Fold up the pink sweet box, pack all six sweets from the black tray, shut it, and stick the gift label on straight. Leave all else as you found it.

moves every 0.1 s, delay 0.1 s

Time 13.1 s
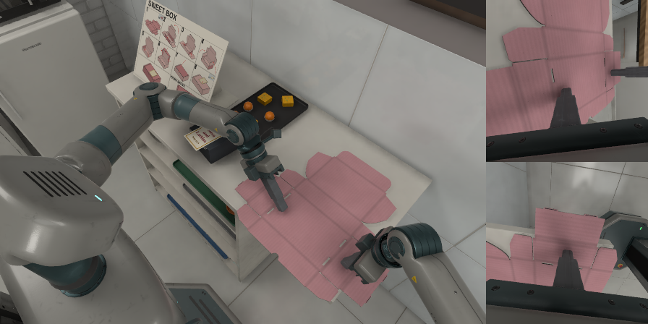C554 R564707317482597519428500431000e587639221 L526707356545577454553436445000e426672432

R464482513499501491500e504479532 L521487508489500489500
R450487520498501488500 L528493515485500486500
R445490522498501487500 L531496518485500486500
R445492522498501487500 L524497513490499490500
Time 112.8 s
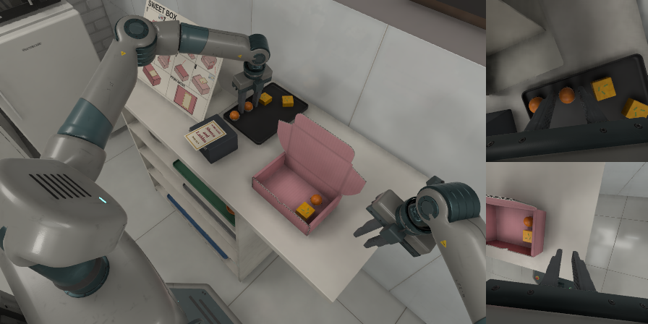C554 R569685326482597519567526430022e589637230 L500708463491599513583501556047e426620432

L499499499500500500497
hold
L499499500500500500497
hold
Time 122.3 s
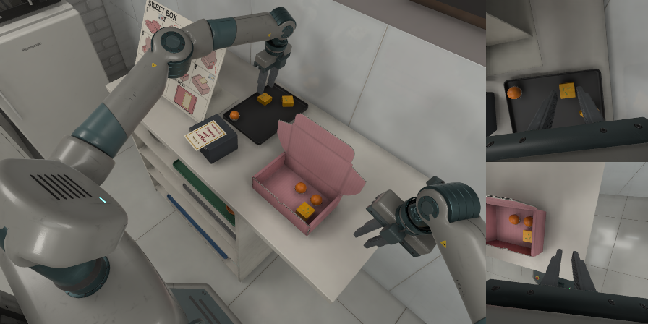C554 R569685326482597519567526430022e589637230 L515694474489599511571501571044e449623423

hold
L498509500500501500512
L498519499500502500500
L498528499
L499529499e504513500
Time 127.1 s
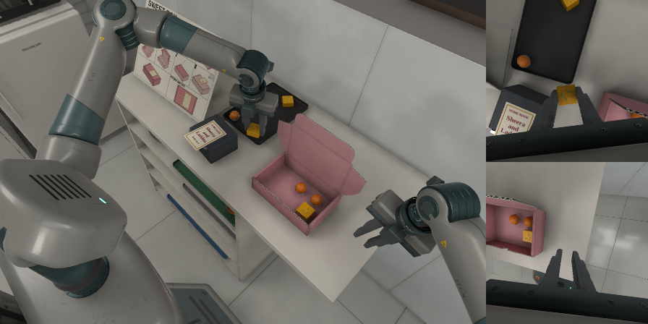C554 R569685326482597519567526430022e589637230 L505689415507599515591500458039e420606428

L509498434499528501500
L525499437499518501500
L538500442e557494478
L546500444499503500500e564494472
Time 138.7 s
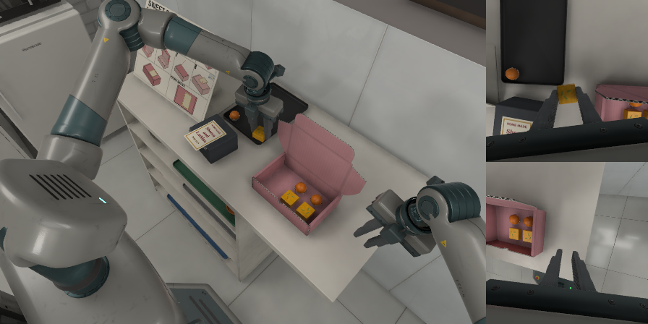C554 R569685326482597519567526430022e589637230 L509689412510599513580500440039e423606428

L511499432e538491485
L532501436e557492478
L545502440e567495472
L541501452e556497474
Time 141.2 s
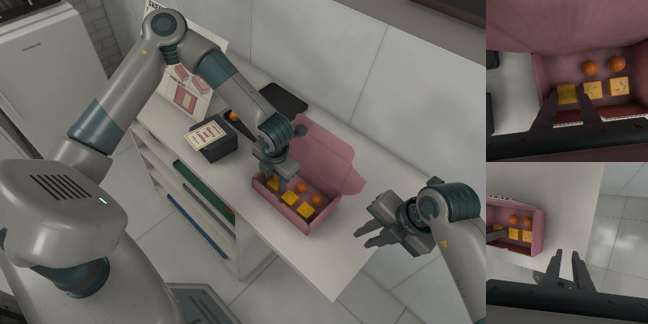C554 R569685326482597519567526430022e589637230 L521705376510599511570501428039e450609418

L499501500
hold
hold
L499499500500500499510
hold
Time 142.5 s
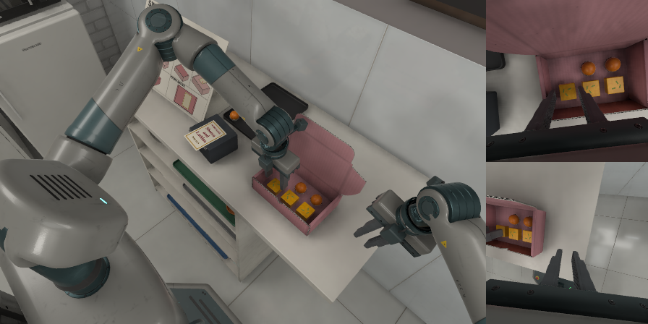C554 R569685326482597519567526430022e589637230 L521697377511599511570500428049e448606418

L458477542e444494521
L450489551e436504526
L454487552500498501500e438504522
L464475549500495501500e446499514
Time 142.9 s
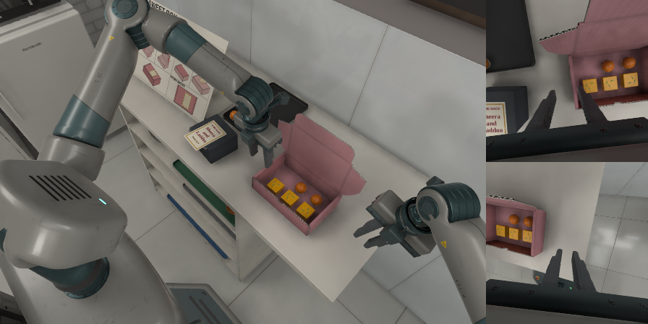C554 R569685326482597519567526430022e589637230 L508688391512599511570500428049e431602423

L473471550500487501500e457496507
L479477556500476500500e467499505
L481489563500467501500e475502505
L481497567501463501500e482504504
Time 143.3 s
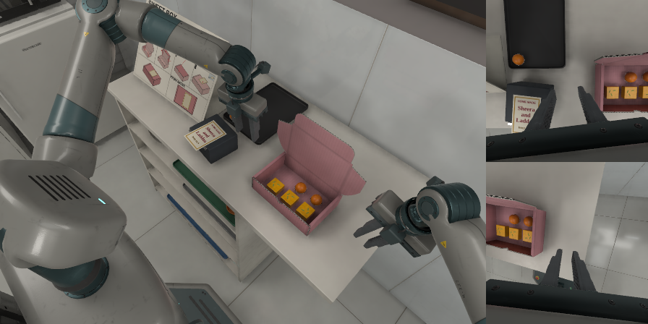C554 R569685326482597519567526430022e589637230 L498680409509599512581499442049e413601427

L482499567501461501500e486505504
L481500567501461500500e489505503
L482502565501461500500
L482507564501461500500
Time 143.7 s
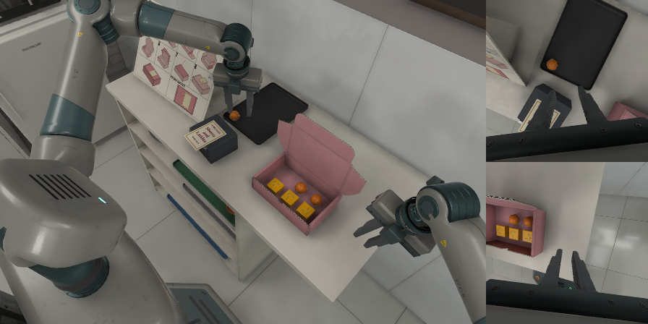C554 R569685326482597519567526430022e589637230 L493680432502599514599500484049e407603429

L485521554501461500500
L489540538501461500500
L493544521502468500500
L496531509502480500500
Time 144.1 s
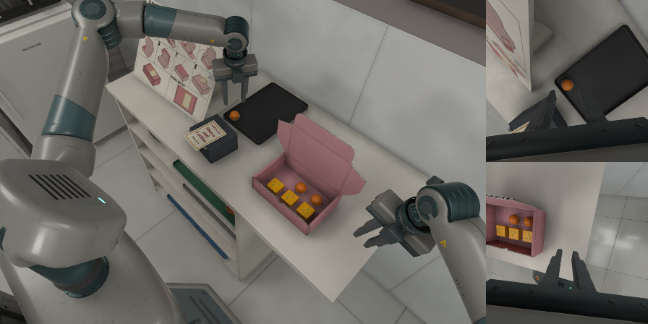C554 R569685326482597519567526430022e589637230 L488689449495599513596501530049e407607431

hold
hold
hold
hold
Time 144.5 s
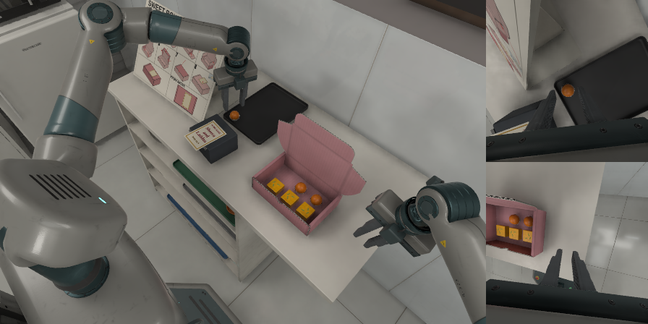C554 R569685326482597519567526430022e589637230 L487694451494599514591500541049e408611432

hold
hold
L500499499
hold
L500499499
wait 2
L500509499e506504501
L500519499e507507502
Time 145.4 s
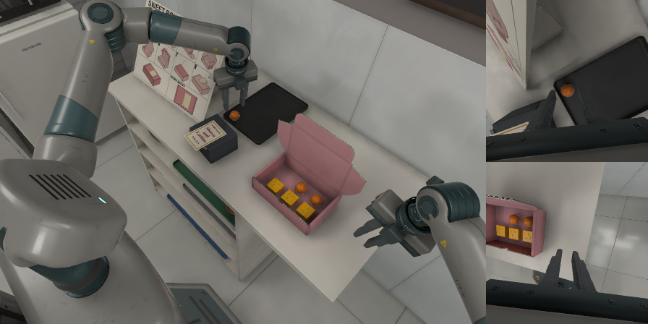C554 R569685326482597519567526430022e589637230 L488694451494599514591500541049e409611432

L499525499
L499524499
L499520499
L499516499500500500500
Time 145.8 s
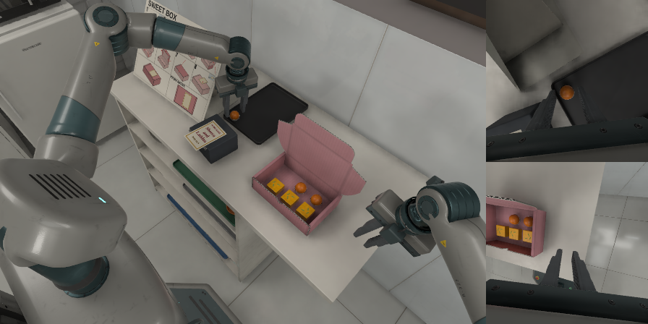C554 R569685326482597519567526430022e589637230 L488703451493599514591500541049e410614433

R499499499 L499510499
hold
hold
hold
L499502500500500500497
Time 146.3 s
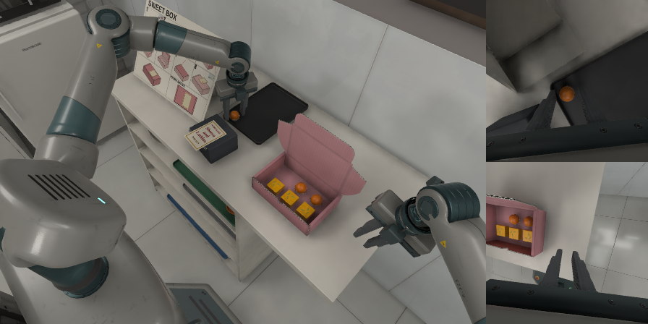C554 R569685326482597519567526430022e589637230 L488705451493599514591500541049e411615433

hold
L499502500500500499497
hold
L499502500500500499497
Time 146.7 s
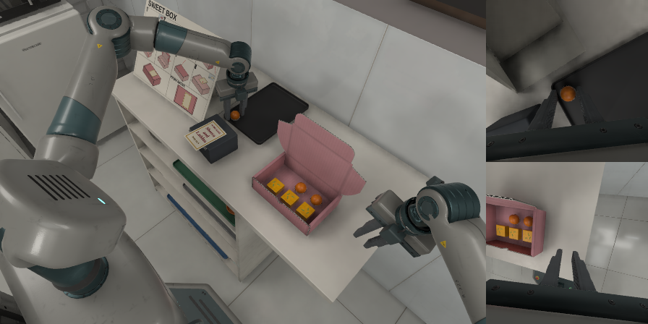C554 R569685326482597519567526430022e589637230 L488705450493599514591501541044e411615433

hold
L500502500500500500497
hold
L500502500500500499497
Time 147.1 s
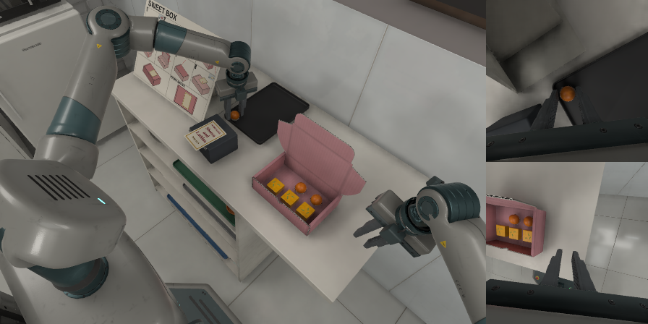C554 R569685326482597519567526430022e589637230 L487705450493599514591501540039e411615433

hold
L499502500501500499497
hold
L500502500501500500497
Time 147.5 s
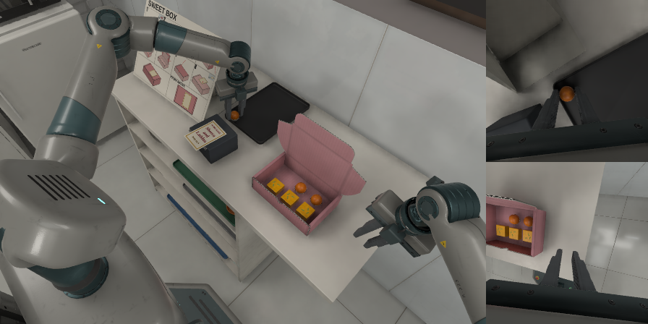C554 R569685326482597519567526430022e589637230 L488705450493599514591501540036e411615433

hold
hold
hold
L499501500
L499496500
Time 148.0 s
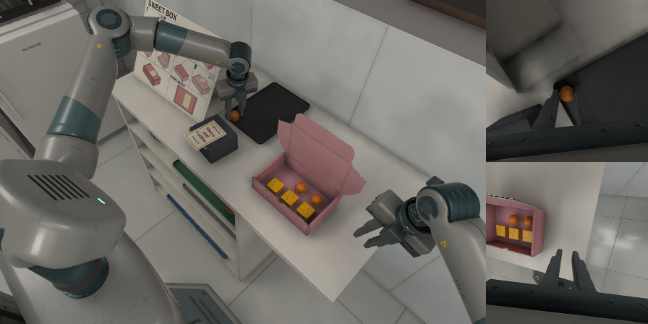C554 R569685326482597519567526430022e589637230 L488705450493599514591501540035e411615433

L499487500500501499500
L500466499500505499500
L501445496500511499497e493476492
L505436487500522500500
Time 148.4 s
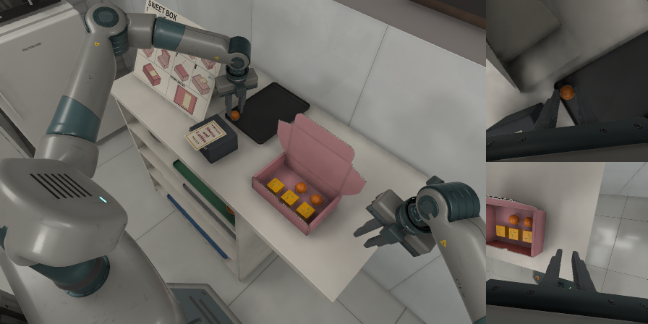C554 R569685326482597519567526430022e589637230 L488699451494599514593500537032e410613433

L510440476500531500497
L518459460500537500500
L522478452500537500497
L516492463500525501500
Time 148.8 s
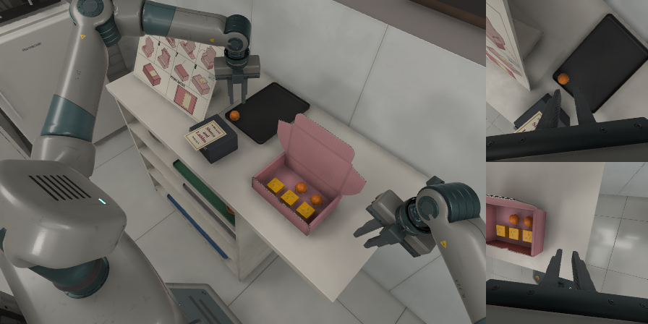C554 R569685326482597519567526430022e589637230 L492681441500599516600500502024e407605430

L508497480499513501497
L502499494499504500500
L500499499499501500497
hold
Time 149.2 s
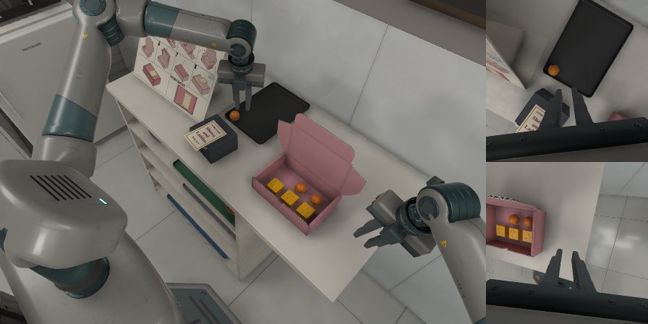C554 R569685326482597519567526430022e589637230 L495680434502599515599501486018e410604429

L499499499500500500497
hold
L499500499500499499497
Le502498499
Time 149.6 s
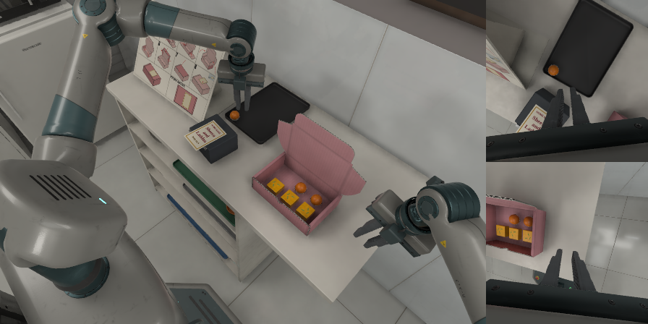C554 R569685326482597519567526430022e589637230 L495680434502599515599501485012e410604429

L499499500500500500497
hold
L499499499500500500497
hold
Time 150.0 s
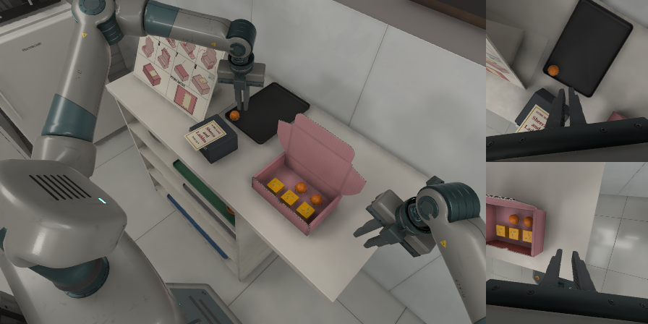C554 R569685326482597519567526430022e589637230 L495680434502599515599500486001e410603429

L499500499500500499497
L499500500500500500500
hold
L499500500500499500540
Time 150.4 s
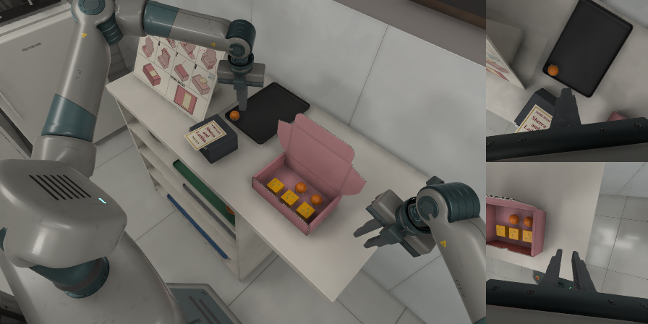C554 R569685326482597519567526430022e589637230 L495680434502599515599500486000e409603429

L497503505499491502540
L496508511499482505539
L495512517498475507500
L495514519498472508500
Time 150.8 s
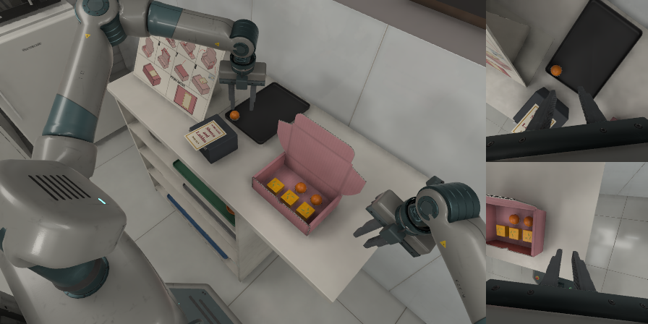C554 R569685326482597519567526430022e589637230 L495682437497599514600503499048e411603429

L494514519498472508500
L493514518499472508500
L494513518499472508500
L494514519499471508500
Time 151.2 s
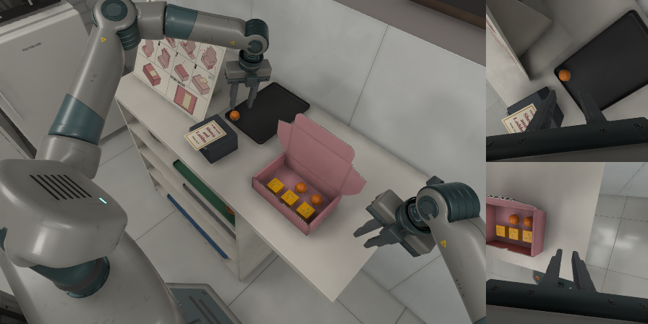C554 R569685326482597519567526430022e589637230 L493687443483598508594513531048e419606428

L494513519498471508500e529514498
L494513518498473508500e528515498
L496509512499481506500
L497505506500490503500
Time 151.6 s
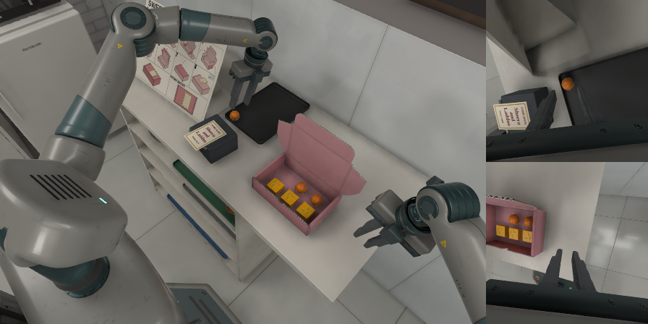C554 R569685326482597519567526430022e589637230 L492692450473596498577523560048e428610428

hold
hold
hold
hold
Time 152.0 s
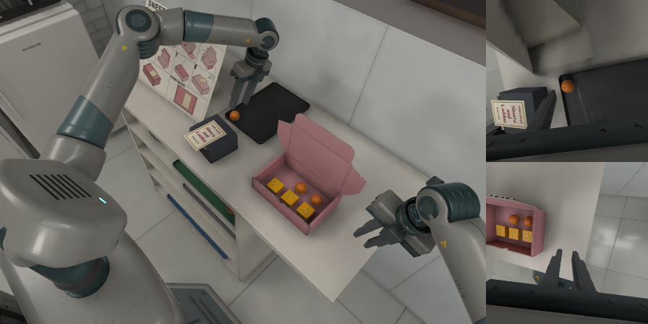C554 R569685326482597519567526430022e589637230 L491693451471596496573524564048e430612428

L496511500
L493522499
L491530499
L491529499
L492523499
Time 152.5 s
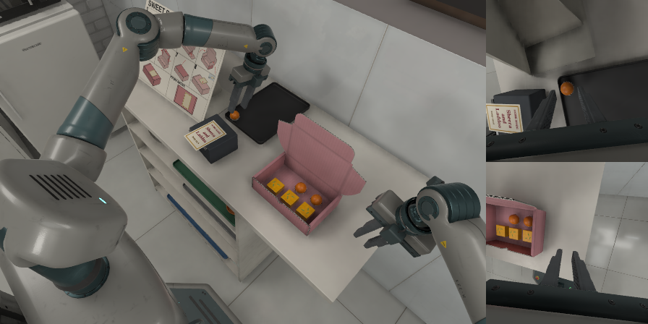C554 R569685326482597519567526430022e589637230 L490699451471596496573524564048e429615429

L494517498
L496509499
L498504499
hold
